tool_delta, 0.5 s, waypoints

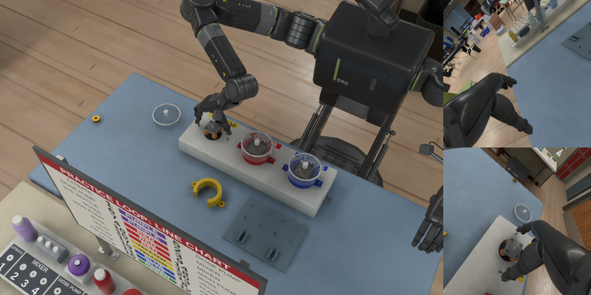R -26 1100 882, 7 100 -6, -85 9 52, 96, tips 15 -12 123, 24 104 125, 6 107 125, -10 40 66, -21 40 59. L 516 1021 493, 0 100 0, 53 0 85, 96, tips 15 12 123, 21 -106 124, 4 -106 125, -13 -107 122, -28 -104 102. Base. Camera 1200, 0 81 59, 100 0 0

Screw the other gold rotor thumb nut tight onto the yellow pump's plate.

R510529479500500500476t500519501i500488500m500485500r500500500l500500500 L499500500500500500500 B500500500
